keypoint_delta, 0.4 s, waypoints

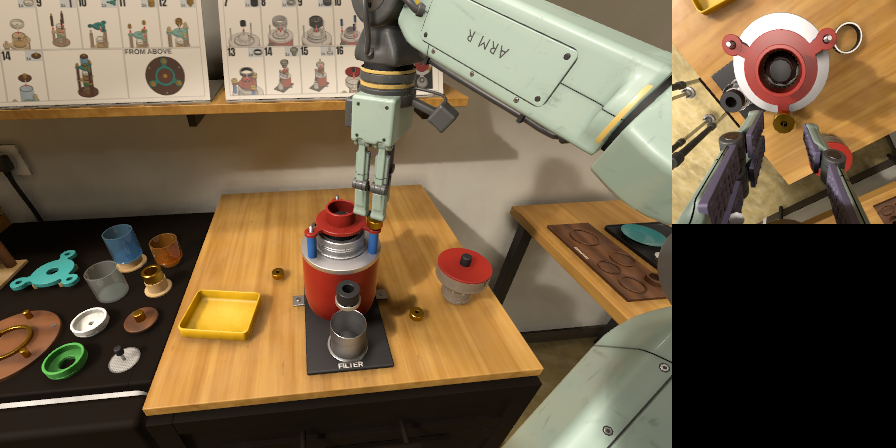R 59 238 406, 0 100 0, 46 0 89, 38. Base. Head -1 35. Camera 475, 0 57 82, 100 0 0

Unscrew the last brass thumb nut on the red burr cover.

R500529500504500505498500495 E500500
